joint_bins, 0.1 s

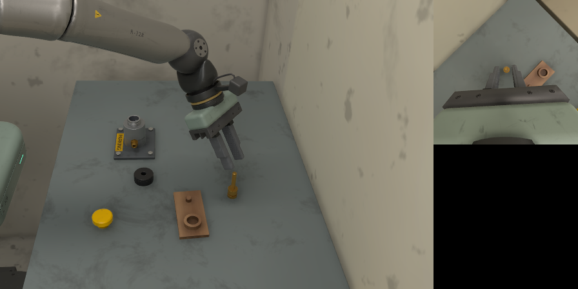R joints -130 -37 -115 106 -73 55 -94, 613 -87 97, 41 -31 -86, -61 -79 0, 27. Torso joints 436. Base. Camera 485 -790 684, 11 78 -61, 99 -8 6

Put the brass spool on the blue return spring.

128 128 128 128 128 128 129 51 128 128 128 128
